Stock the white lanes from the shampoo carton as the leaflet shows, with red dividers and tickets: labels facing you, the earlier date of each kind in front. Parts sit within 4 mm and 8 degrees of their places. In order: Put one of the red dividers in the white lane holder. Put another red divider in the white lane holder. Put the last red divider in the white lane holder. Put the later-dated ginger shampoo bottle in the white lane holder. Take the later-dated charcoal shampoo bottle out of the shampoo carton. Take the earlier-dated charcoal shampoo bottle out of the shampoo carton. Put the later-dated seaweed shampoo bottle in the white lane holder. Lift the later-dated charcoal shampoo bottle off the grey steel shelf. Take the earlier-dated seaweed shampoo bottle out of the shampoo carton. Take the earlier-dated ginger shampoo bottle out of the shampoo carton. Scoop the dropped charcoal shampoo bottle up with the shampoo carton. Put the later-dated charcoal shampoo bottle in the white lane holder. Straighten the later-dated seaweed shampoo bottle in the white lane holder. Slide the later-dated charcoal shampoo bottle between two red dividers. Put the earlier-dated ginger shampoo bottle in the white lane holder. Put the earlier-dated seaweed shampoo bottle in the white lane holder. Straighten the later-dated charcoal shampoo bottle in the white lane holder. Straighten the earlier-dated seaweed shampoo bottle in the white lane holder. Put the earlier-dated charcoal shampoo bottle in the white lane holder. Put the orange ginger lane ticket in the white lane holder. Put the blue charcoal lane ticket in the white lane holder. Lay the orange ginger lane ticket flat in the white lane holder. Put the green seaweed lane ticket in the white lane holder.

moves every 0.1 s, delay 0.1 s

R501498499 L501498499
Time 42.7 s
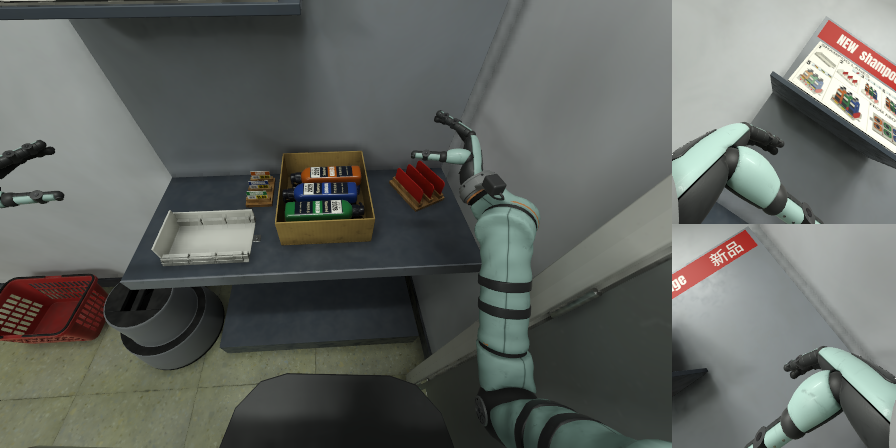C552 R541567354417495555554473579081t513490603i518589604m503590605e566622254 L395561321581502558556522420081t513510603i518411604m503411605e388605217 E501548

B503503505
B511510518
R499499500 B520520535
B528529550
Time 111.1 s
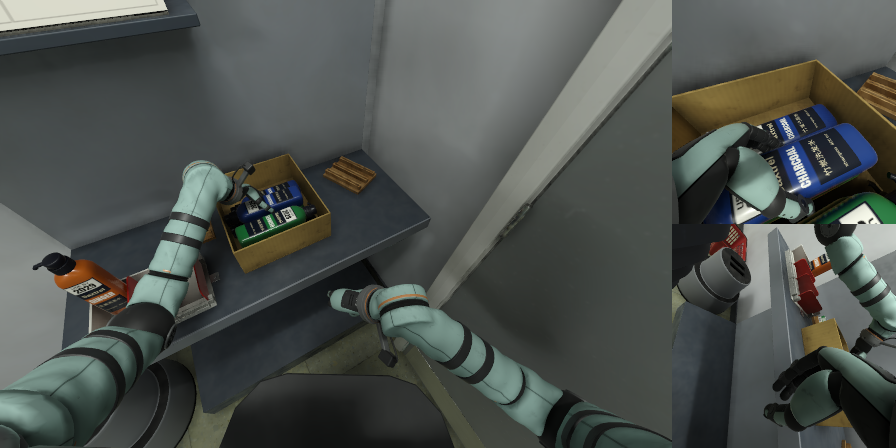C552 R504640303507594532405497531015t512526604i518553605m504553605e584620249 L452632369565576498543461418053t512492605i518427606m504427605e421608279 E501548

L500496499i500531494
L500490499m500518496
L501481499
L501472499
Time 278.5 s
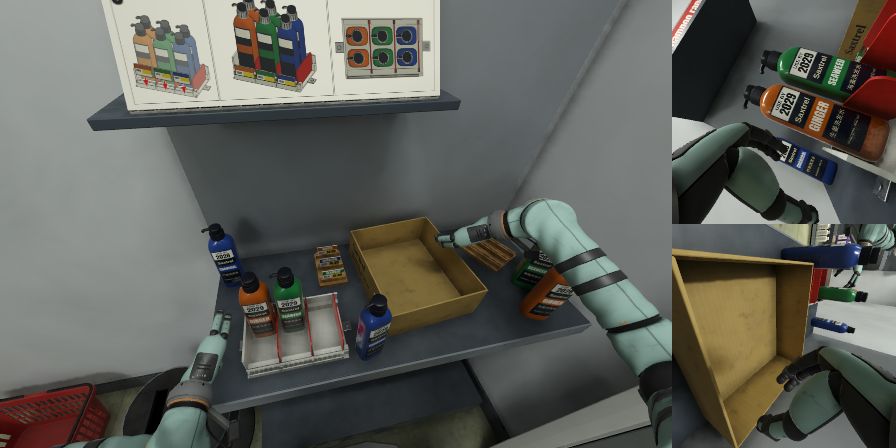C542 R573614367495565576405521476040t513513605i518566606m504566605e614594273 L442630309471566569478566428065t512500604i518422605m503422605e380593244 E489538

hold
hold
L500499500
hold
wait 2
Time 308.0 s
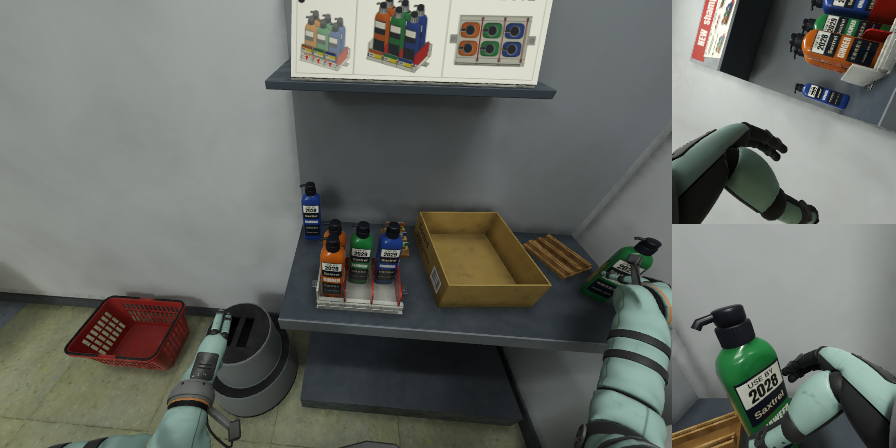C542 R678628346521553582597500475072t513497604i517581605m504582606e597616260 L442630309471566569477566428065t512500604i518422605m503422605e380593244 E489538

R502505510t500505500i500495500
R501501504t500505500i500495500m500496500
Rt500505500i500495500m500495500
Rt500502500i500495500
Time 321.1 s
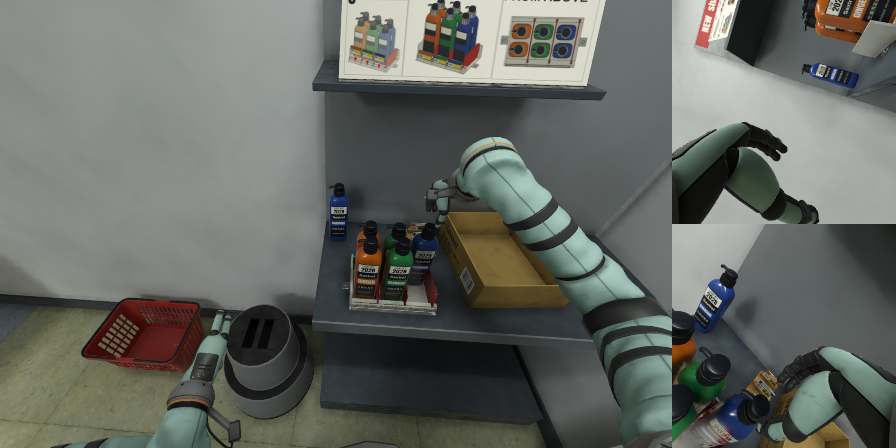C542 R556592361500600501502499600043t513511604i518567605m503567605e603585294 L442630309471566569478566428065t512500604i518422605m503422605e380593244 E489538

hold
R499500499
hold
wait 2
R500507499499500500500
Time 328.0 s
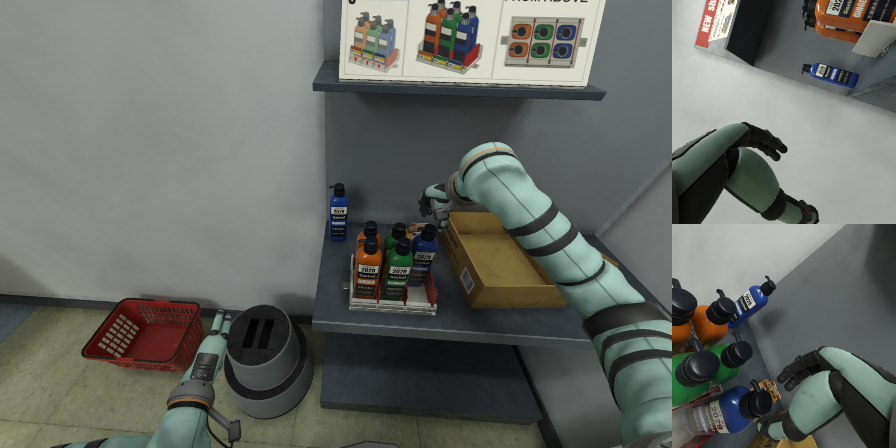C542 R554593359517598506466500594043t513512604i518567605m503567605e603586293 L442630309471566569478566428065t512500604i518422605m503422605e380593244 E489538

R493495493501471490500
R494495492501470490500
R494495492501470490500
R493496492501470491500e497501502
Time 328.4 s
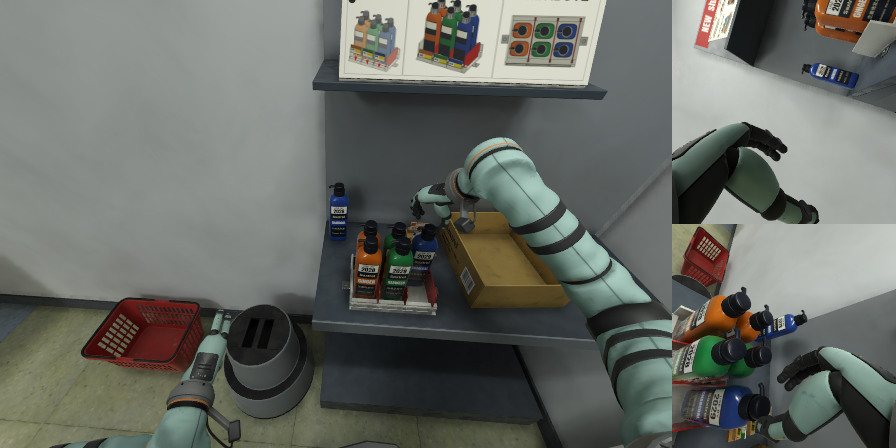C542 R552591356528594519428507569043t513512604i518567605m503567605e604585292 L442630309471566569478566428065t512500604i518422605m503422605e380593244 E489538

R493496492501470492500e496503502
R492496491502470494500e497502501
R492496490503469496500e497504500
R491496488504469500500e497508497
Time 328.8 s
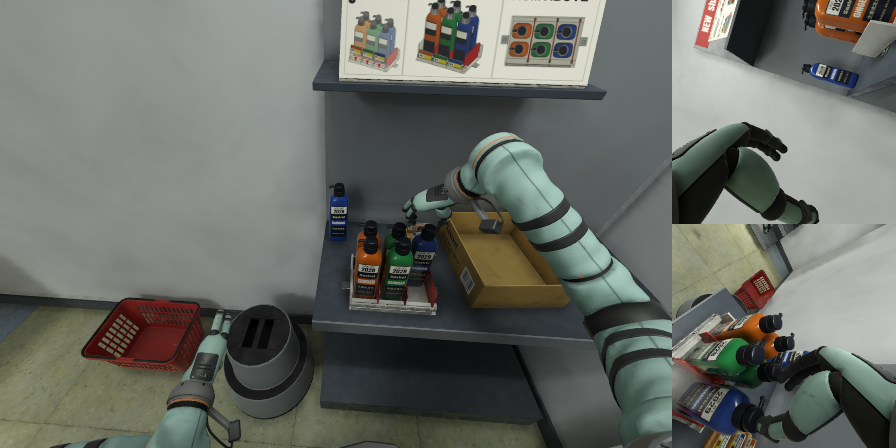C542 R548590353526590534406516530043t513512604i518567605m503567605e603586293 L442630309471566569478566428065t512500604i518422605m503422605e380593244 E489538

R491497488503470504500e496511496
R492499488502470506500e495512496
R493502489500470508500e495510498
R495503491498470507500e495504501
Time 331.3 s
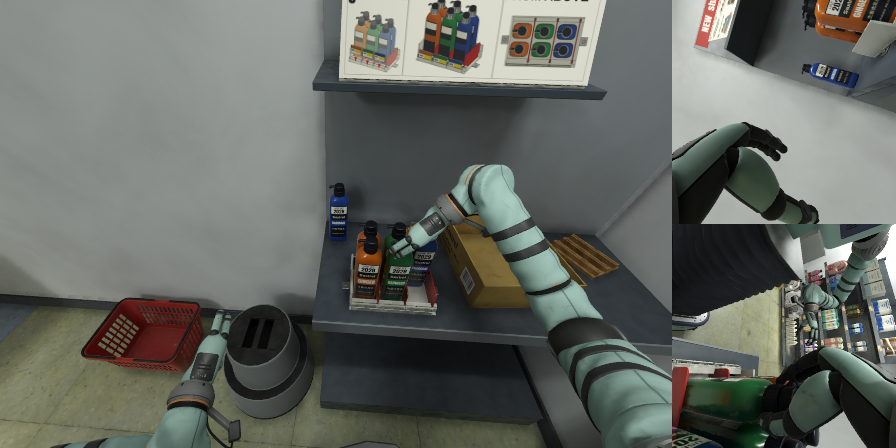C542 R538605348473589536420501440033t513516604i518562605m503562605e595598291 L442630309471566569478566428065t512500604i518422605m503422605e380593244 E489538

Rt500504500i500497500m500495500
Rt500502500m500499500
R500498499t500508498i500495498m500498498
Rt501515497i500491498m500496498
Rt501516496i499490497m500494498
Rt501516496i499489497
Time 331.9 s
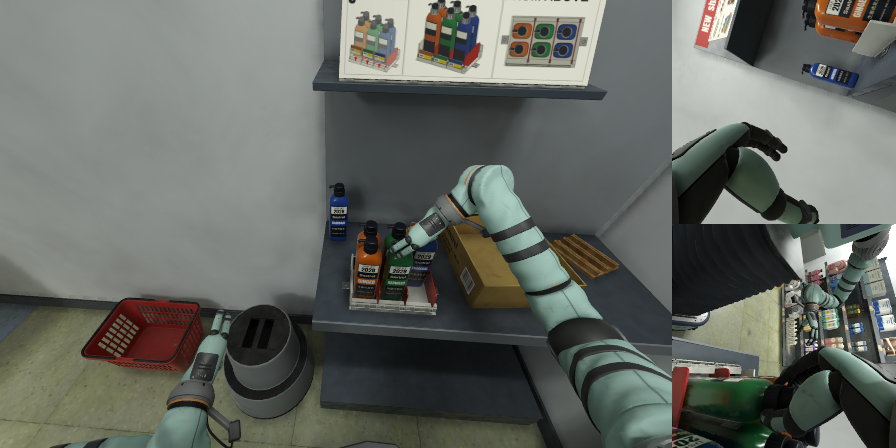C542 R538606348473589536420501440026t513520604i518558605m503559605e595598291 L442630309471566569478566428065t512500604i518422605m503422605e380593244 E489538

Ri499488497m501493498
Rt501516496
hold
hold
R500497499
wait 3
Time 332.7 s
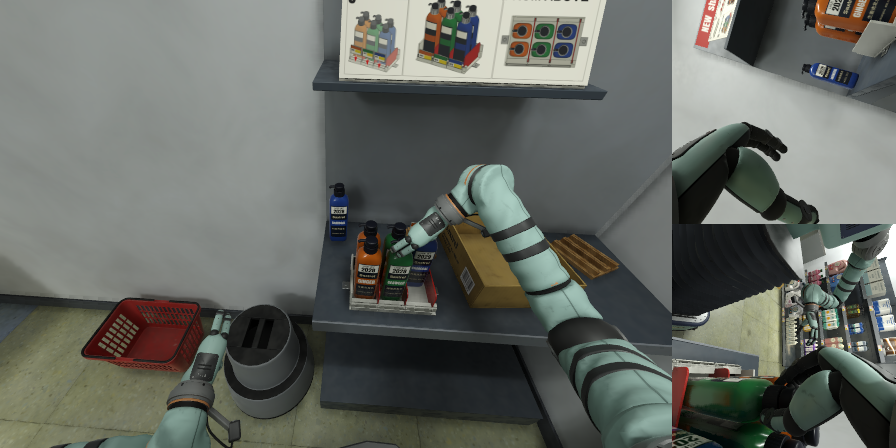C542 R538605348473589536420501440026t513519605i518558605m504558605e595598291 L442630309471566569478566428065t512500604i518422605m503422605e380593244 E489538

R500496498
R500495498
R498495498
R497496498
R498498498
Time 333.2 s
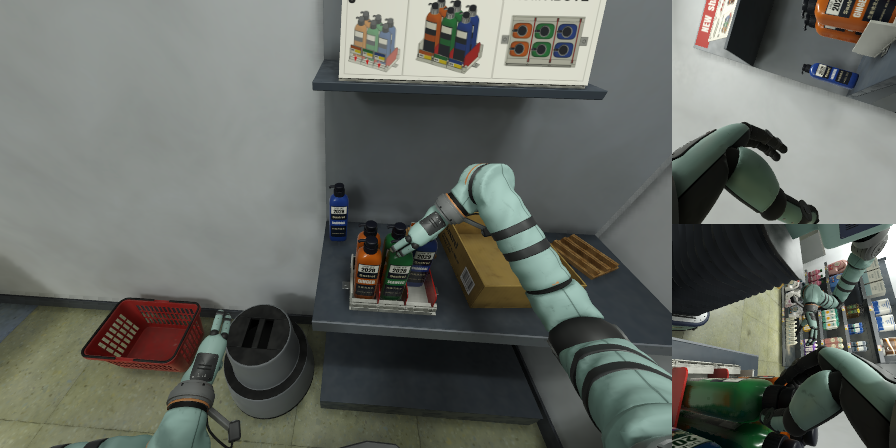C542 R538605348473589536420501440026t514519605i518558605m504558605e595597291 L442630309471566569477566428065t512500604i518422605m503422605e380593244 E489538

hold
hold
hold
R501497497
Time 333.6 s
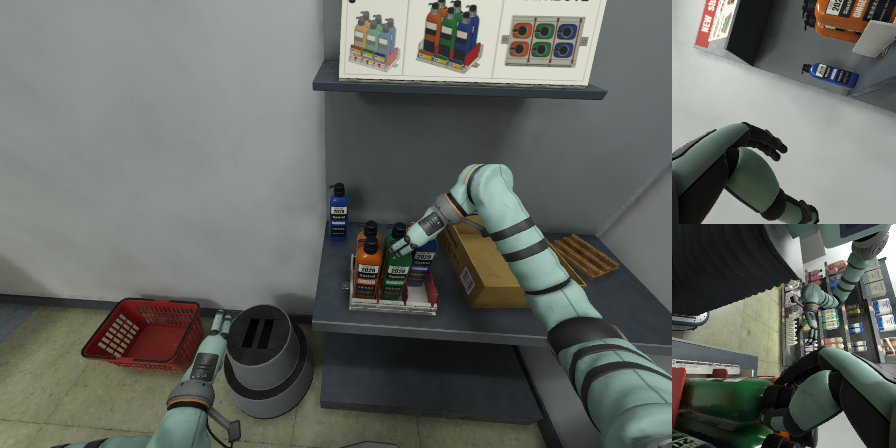C542 R538605348473589536420501440026t514519605i518558605m504558605e595598291 L442630309471566569478566428065t512500604i518422605m503422605e380593244 E489538

R502498497
R501499497
R500499498
hold
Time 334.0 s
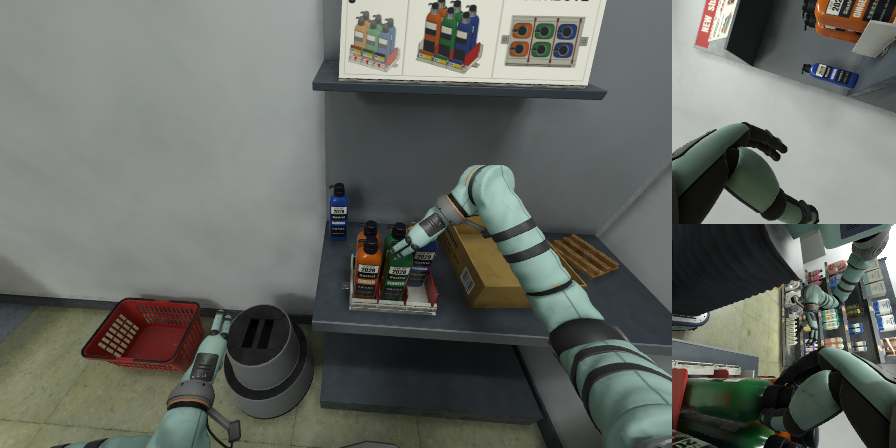C542 R538605347473589536420501440026t514519605i518558605m504558605e595598290 L442630309471566569478566428065t512500604i518422605m503422605e380593244 E489538

hold
Rt500509498i500495499m500497499
Rt500499500i500499500m500499500
Ri500501500m500501500
Rm500501500
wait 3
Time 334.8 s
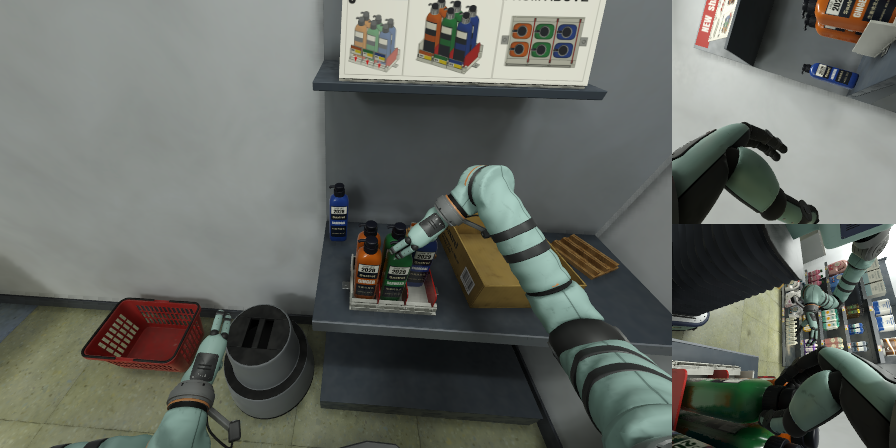C542 R538605347473589537420501440029t514517605i518559605m504560606e595598291 L442630309471566569478566428065t512500604i518422605m503422605e380593244 E489538

Rt500495500i500506500m500506500
R501499499t500493500i500507500m500508500
Rt499495500m500508499
Rt499498500i500502500m500503499
Rm500499500
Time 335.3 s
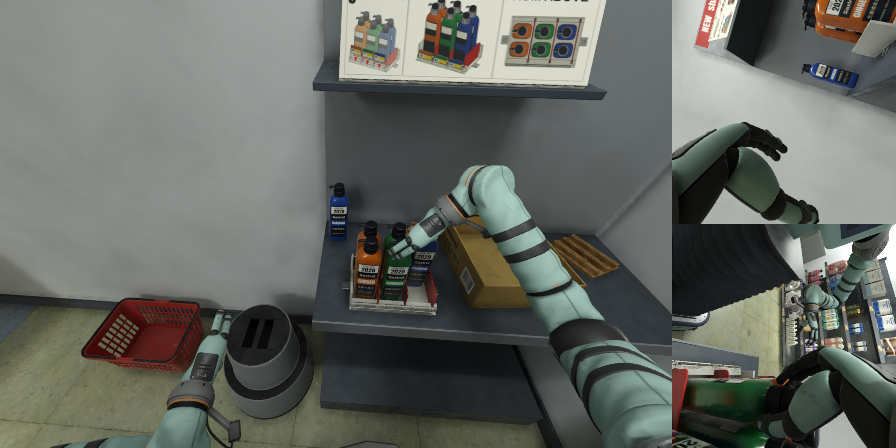C542 R538605347473589537420501440041t513512605i518565605m504567605e595598290 L442630309471566569478566428065t512500604i518422605m503422605e380593244 E489538

Rt500501500
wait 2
R500496499e497501502
R500493499
R500488498
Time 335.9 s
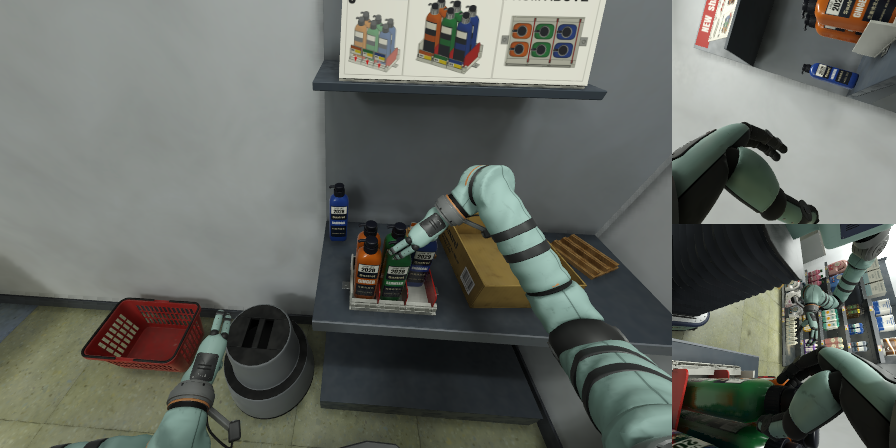C542 R538605347473589536420501440040t513513605i518566605m504566605e595598291 L442630309471566569478566428065t512500604i518422605m503422605e380593244 E489538

R501480497
R502479491502501500500
R504485480505503501500
R506497467507503502500e512517472
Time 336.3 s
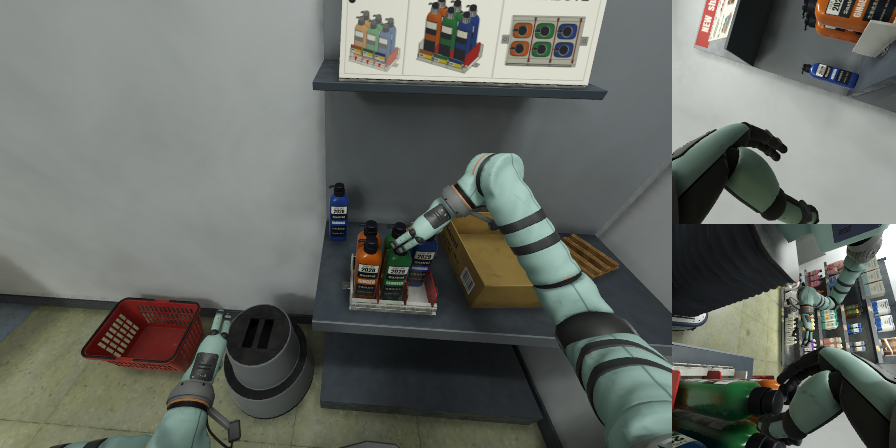C542 R539598346474589538420502441040t513513605i518566605m504566605e598594291 L442630309471566569478566428065t512500604i518422605m503422605e380593244 E489538

R506512454506502502500e510528458
R505520448501500501500e511525454
R503521448495497500500e514514461
R502517456492496498500e513506471
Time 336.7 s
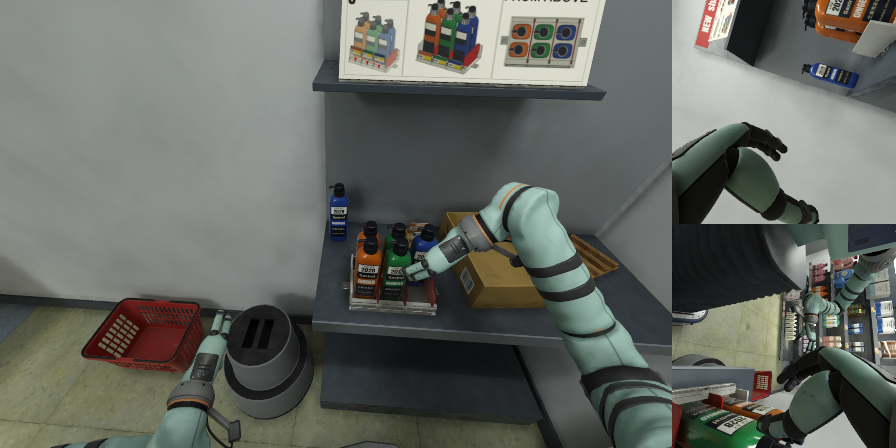C542 R541602328473585545418504444040t513513605i518566605m504566605e603604275 L442630309471566569477566428065t512500604i518422605m503422605e380593244 E489538

R502513468493497498500
R501508480
hold
R500500497
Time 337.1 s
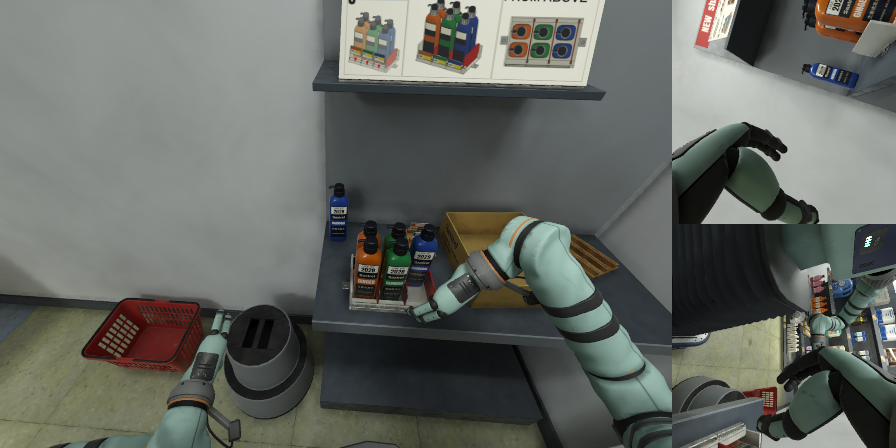C542 R542608313473589537420501440040t513513605i518566605m504566605e607606265 L442630310471566569478566428065t512500604i518422605m503422605e380593244 E489538

R500499499499500500500
hold
hold
B501497495
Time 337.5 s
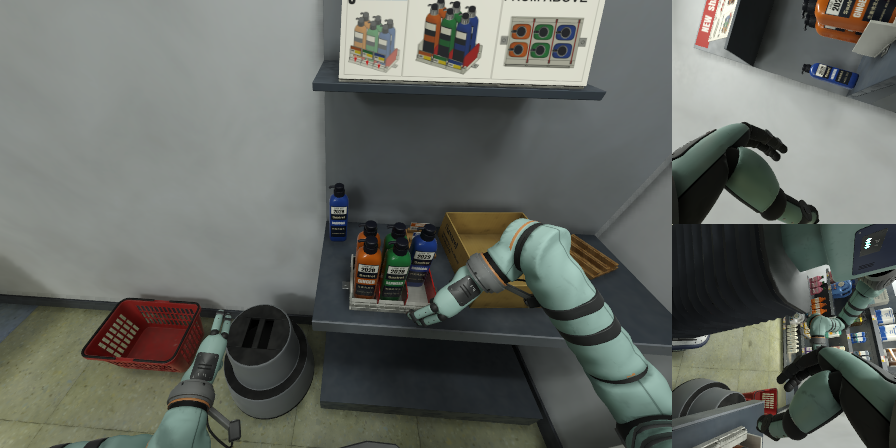C542 R542609313473589536420500440040t513513605i518566605m504566605e607606264 L442630309471566569478566428065t512500604i518422605m503422605e380593244 E489538

B502489482
B503477464
B504468450
B504463443
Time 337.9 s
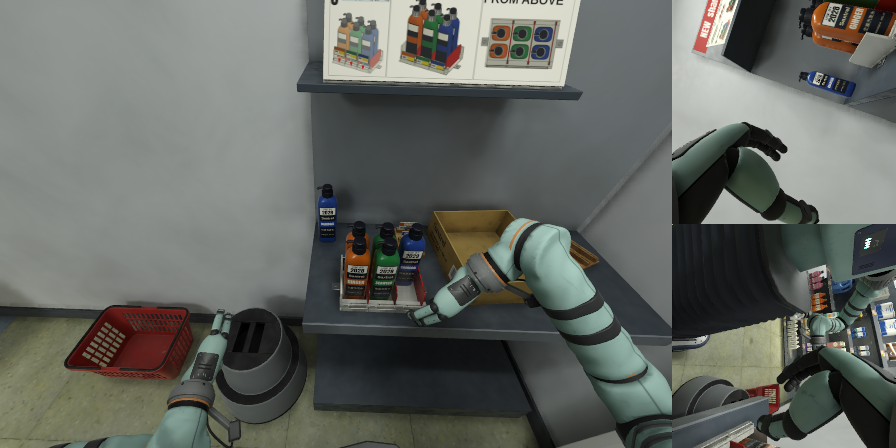C542 R543608313474589537420501440040t513513605i518566605m504566605e611606265 L443630310471566570478566428065t512500604i518422605m503422605e383594245 E489538

B504463443
B504468450
B503478464
B502490483
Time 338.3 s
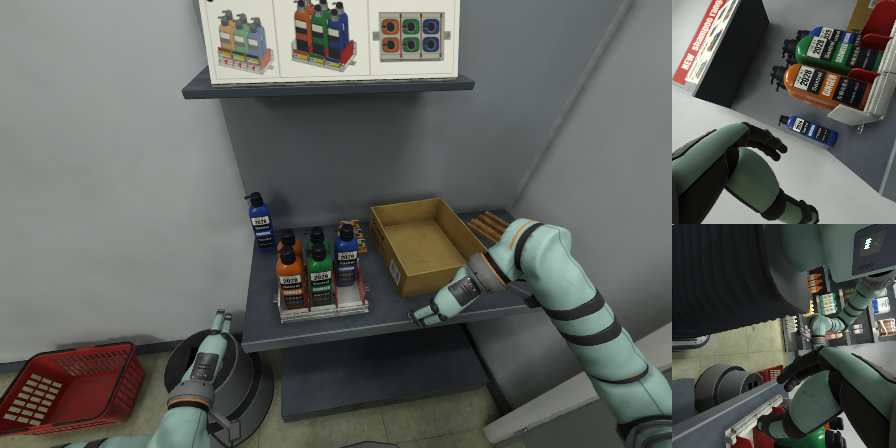C542 R541609312473589536420500440040t513513605i518566605m504566605e605606263 L441630309470566569477565428065t512500604i518422605m503422605e378593243 E489538

hold
hold
hold
hold
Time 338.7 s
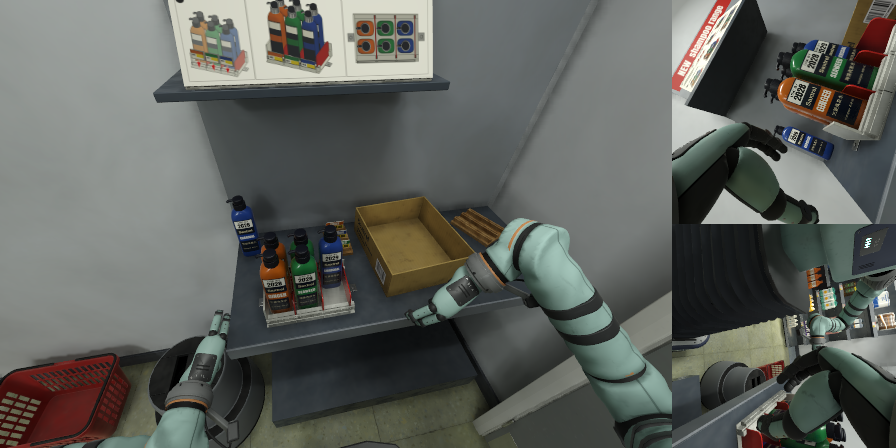C542 R542608313474589536420501440040t513513605i518566605m504566605e608606265 L442630309471566569478566428065t512500604i518422605m503422605e380593244 E489538

hold
hold
hold
hold
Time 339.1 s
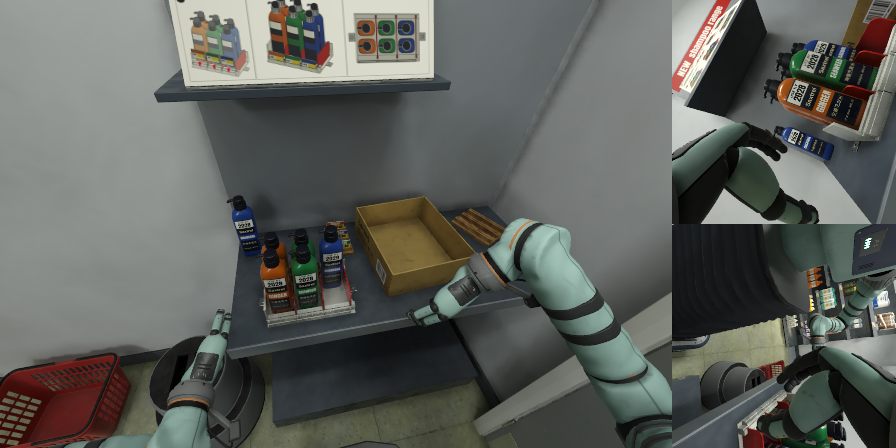C542 R542609313473589536420500440040t513513605i518566605m504566605e607606264 L442630309471566569477566428065t512500604i518422605m503422605e379593244 E489538

L499496508498501504500t500502500i500498500m500498500
L500492520495503508500t500504500i500496500m500496500
L500488534491505513500i500497500e501476531
L499485545488506518500e503466540
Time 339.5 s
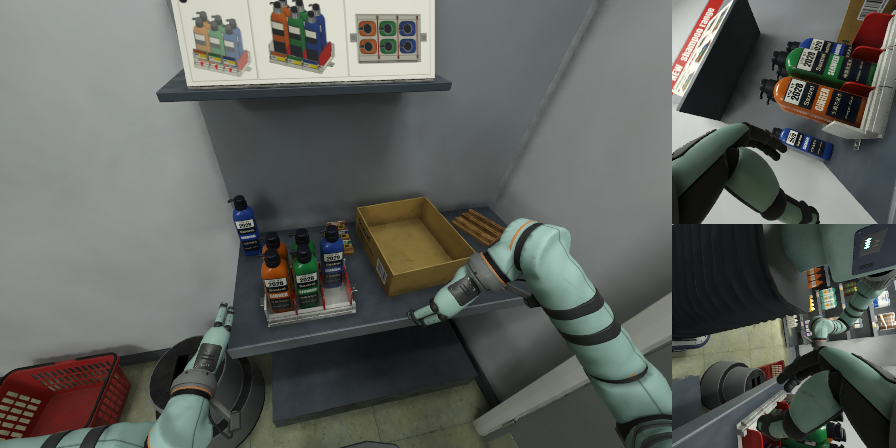C542 R542609313474589536420501440040t513513605i518566605m504566605e608606265 L442628314468566568472562426069t512501604i518420605m503421605e380591248 E489538

L496484552485507520500e506458543
L493484555483508520500e508453541
L491485557484509518500e511453537
L492487557486511515500e516457533
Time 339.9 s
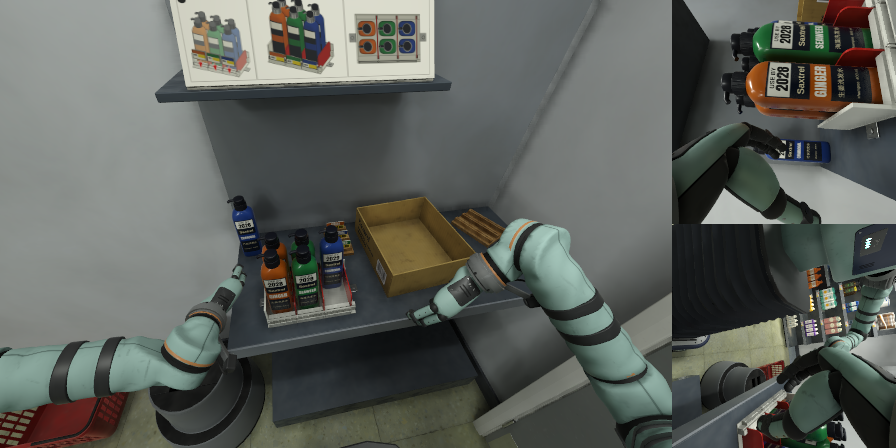C542 R542609313473589536420500440040t513513605i518566605m504566605e607606264 L439623336455569557450533420073t512504604i518419605m503418605e383574266 E489538

L496490555490513513500e520465529
L500494554494515512500e524474527
L508499550498517511500
L513503545501517510500
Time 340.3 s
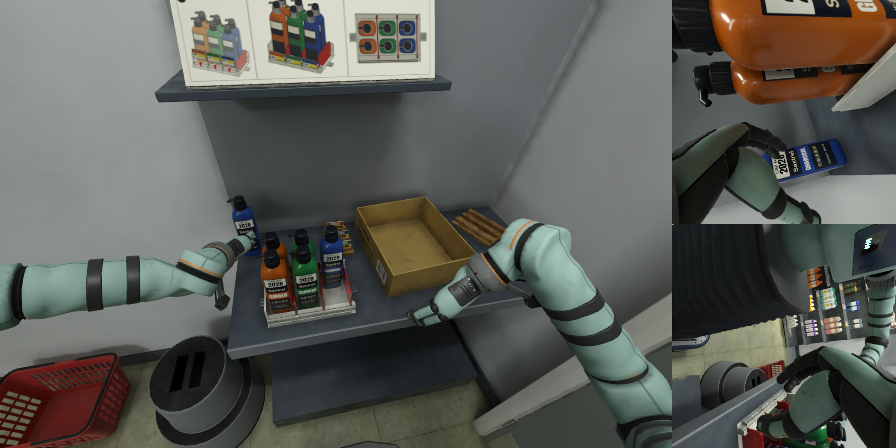C542 R542609313473589536420501440040t513513605i518566605m504566605e608606264 L437619362450567555431508428073t512504604i518418605m503418605e391558279 E489538

L511507533502513507500
L506509519503509505500
L501506508
hold
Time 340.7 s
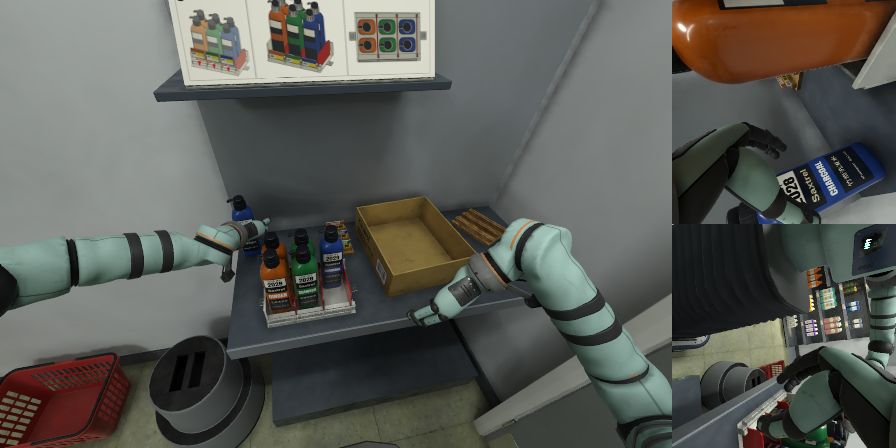C542 R542609312473589536420500440040t513513605i518566605m504566605e607606264 L442621377455560566418500443073t512504604i518418605m503418605e401559286 E489538

hold
L500499498
L500500499500501500500t500498500i500501500
L496504504501502501500t500499500i500501500
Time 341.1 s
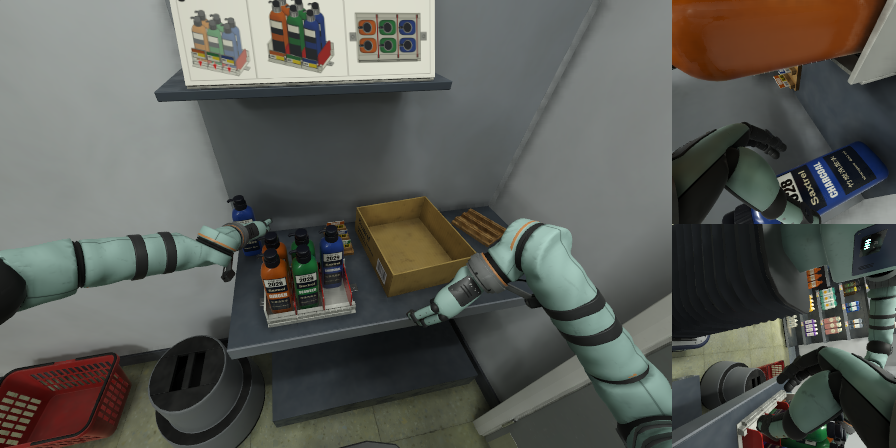C542 R542609313473589536420500440040t513513605i518566605m504566605e608606264 L442622378455559567417500444073t512504604i518418605m503418605e402560286 E489538

L492509509502504501500i501500500
L490513513i500499500
L489514515501501500500t500497500i500503500m500502500
L491512512t500495500i500505500m500505500
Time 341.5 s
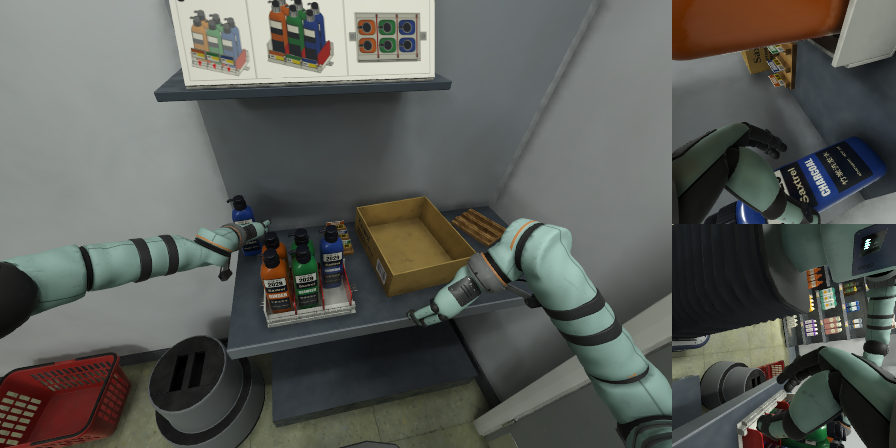C542 R542609313473589536420500440040t513513605i518566605m504566605e608606264 L439626382457557570415500448071t512502604i518419605m503418605e403564286 E489538

L493508508i500505500
L497503503t500495500i500505500m500505500
L499499500t500495500i500505500m500505500
Lt501500500i500505500m500505500
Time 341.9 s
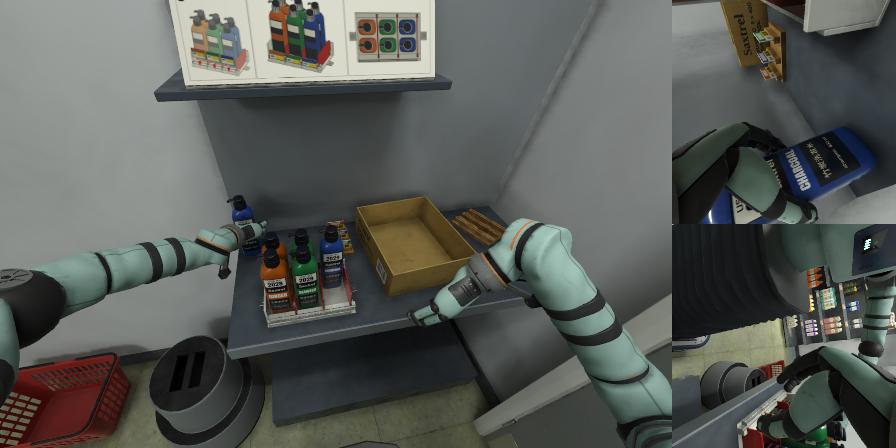C542 R542609312473589536420500440040t513513605i518566605m504566605e608606264 L437631387457557570415500448061t512498604i518424605m503423605e406568287 E489538

Lt500501500i500505500m500502500
Lt501484500i500509500m500505500
Lt502466495i499519498m501509499
Lt504453487i499527495m501514497
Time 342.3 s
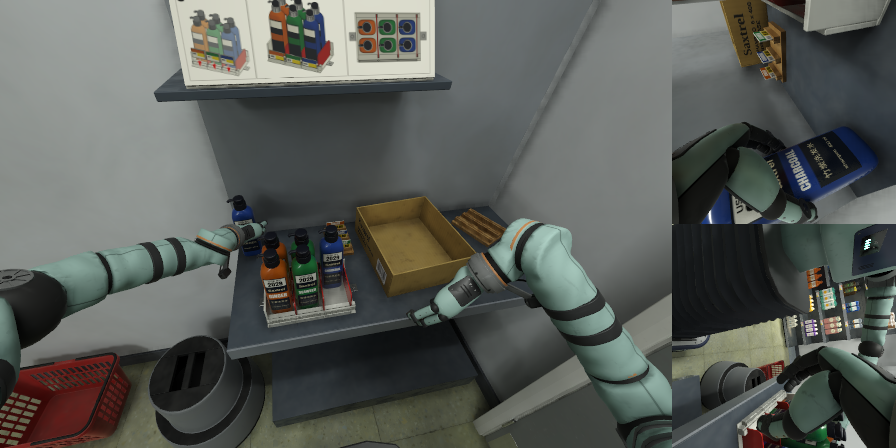C542 R542609313473589536420500440040t513513605i518566605m504566605e608606264 L436631387457557570415500448056t513496605i518429605m503427606e406568287 E489538

Lt503456488m501514497
Lt503457486i499530493m500517496
Lm500518496
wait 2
L500498498
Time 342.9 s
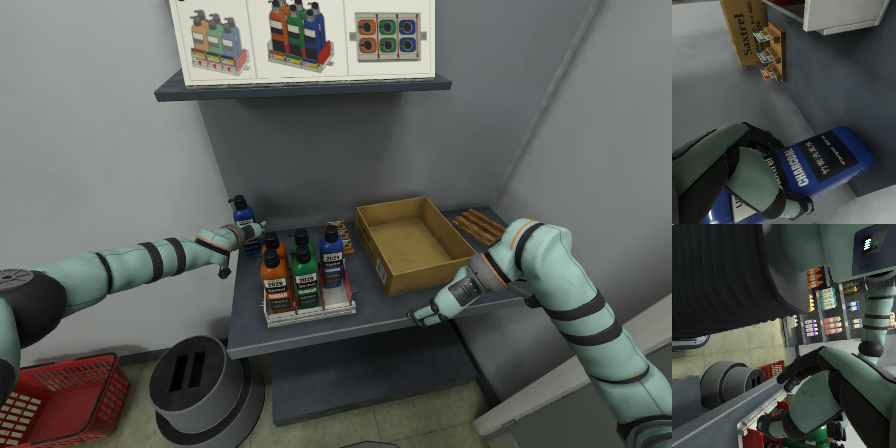C542 R542609312473589536420500440040t513513605i518566605m504566605e608606264 L437631387457557570415500448051t513491605i517429605m503427605e407568287 E489538

L500497498
hold
hold
L499489497
L499481492
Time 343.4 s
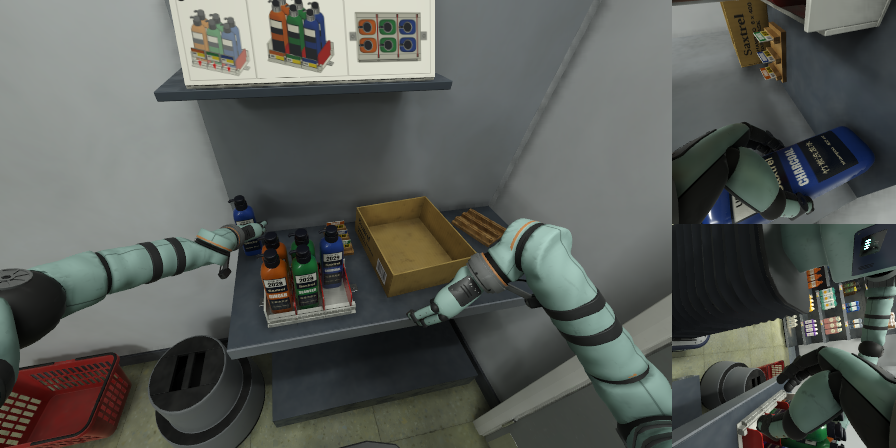C542 R542609312473589536420500440040t513513605i518566605m504566605e608606264 L437630386457557570415500448051t513491605i517429605m503427605e406568287 E489538

L498481476500499501500e481481493
L497486459500498502500e472483486
L496489448499498502500e468488480
L496494442e468492476
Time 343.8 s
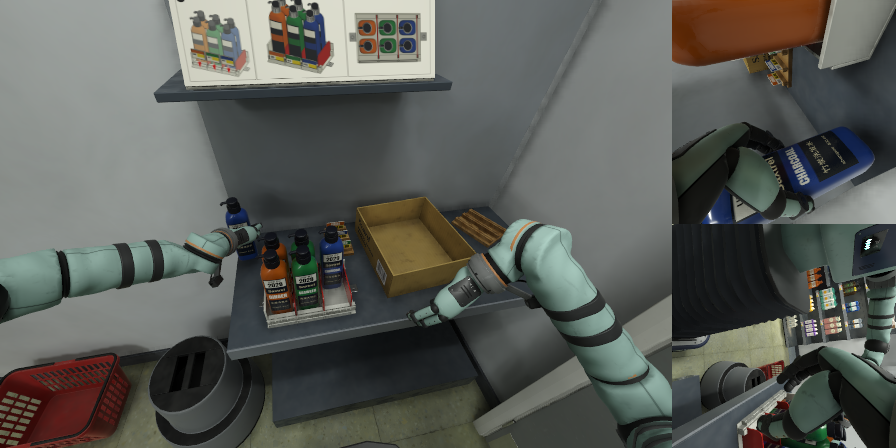C542 R542609312473589536420500440040t513513605i518566605m504566605e608606263 L436624374455556569416498446051t514491605i517429605m503427605e398561283 E489538

L499495441499500501500e472494476
L502497441498501502500e476497477
L506499441497501502500e481499480
L510500442497501502500e485501483
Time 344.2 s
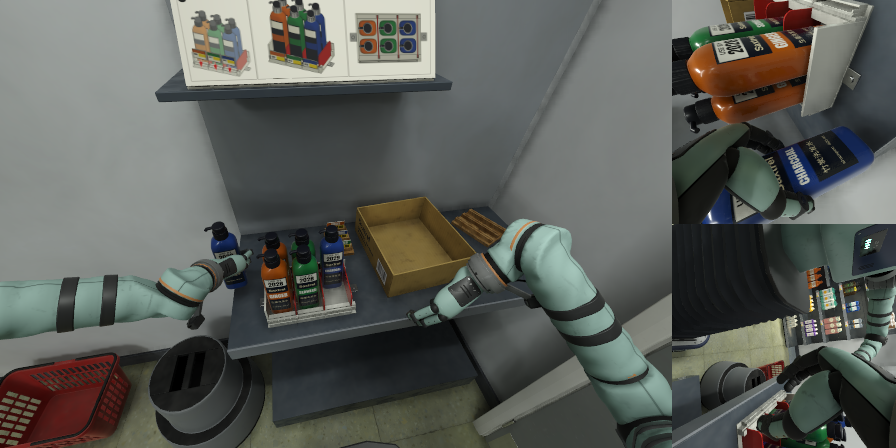C542 R542609313473589536420500440040t513513605i518566605m504566605e608606264 L436623349454557568415495447051t514491605i517429605m503427605e385558273 E489538

L516499444497502502500t501459487e491504488
L524500447497503501500e498509495
L534499455497504501500e508513507
L543498465496504501500e518517518
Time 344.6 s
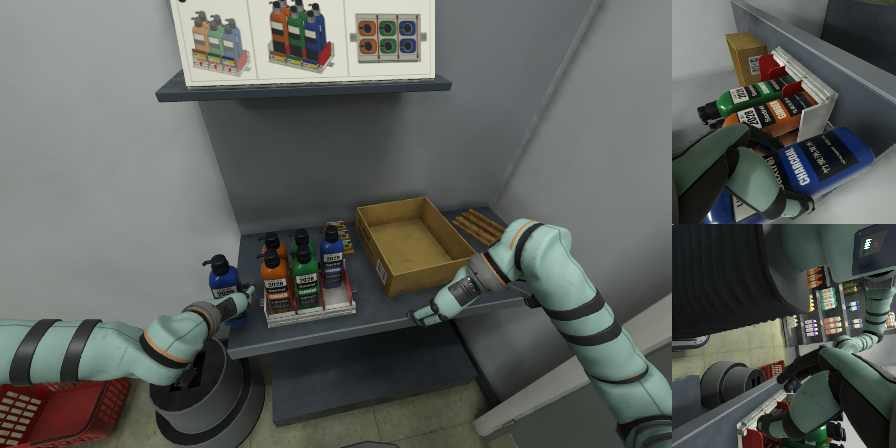C542 R542609313473589536420500440040t513513605i518566605m504566605e608606264 L445624325455559567414491450051t514491605i517429605m503427605e380560267 E489538

L549496480497504501500e528518526
L553493492498504500500e536516530
L556490501499503499500e542513531
L556487507501503498500e544510529
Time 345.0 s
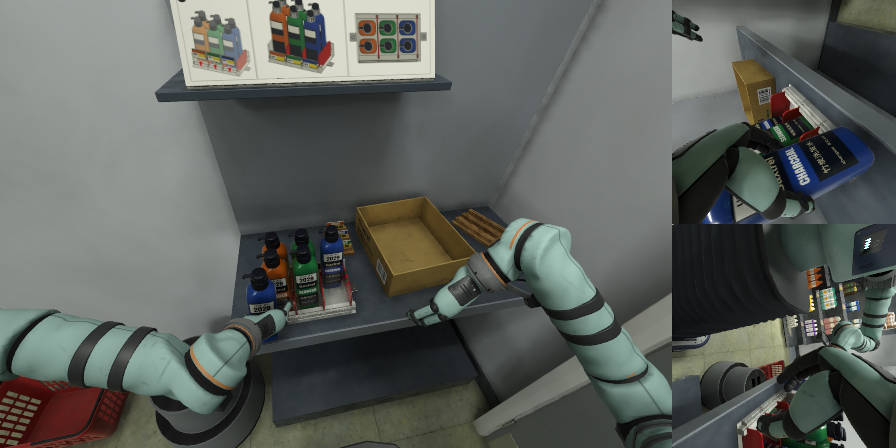C542 R542609313473589536420500440040t513513605i518566605m504566605e608606264 L466622318458562567411488456051t514491605i517429605m503427605e391568277 E489538

L555484512502502498500e546507526
L553482515503500497500t500459487m501517496e547503523
L549480516504499496500
L544481517505499496500
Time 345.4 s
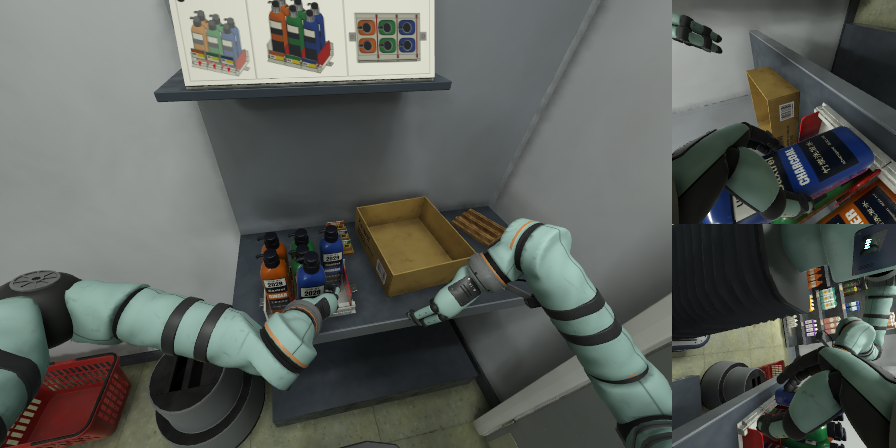C542 R542609313473589536420500440040t513513605i518566605m504566605e607606264 L490616325461561569410492456051t513491605i517429605m503427605e412571289 E489538

L531485516506499496500
L518490513506498497500
L507494507
hold
